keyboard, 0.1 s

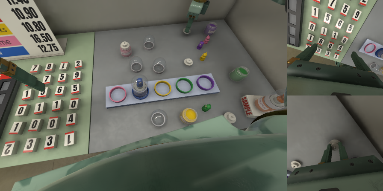R 228 356 534, 0 100 1, 40 -1 92, 22. L -315 230 108, 0 100 1, 96 0 29, 110. Base. Camera 1192, 0 92 40, 100 0 0

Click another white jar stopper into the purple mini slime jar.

R> d15 r12 w3 x22
